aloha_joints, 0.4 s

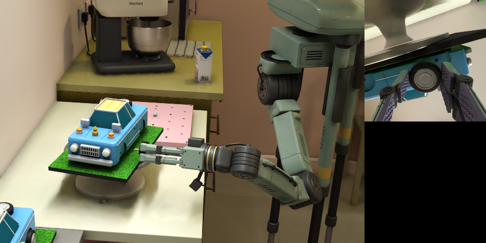R joints -88 49 45 96 -110 -68 65, 727 313 995, 84 -55 -5, 54 79 29, 45. Torso joints 612. Base. Camera 1088 1668 1662, -29 -88 -38, -96 29 5
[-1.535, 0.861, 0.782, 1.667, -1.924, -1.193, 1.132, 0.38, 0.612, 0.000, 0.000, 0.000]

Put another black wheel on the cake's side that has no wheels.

[-1.488, 0.849, 0.767, 1.614, -1.927, -1.127, 1.155, 0.30, 0.612, 0.000, 0.000, 0.000]
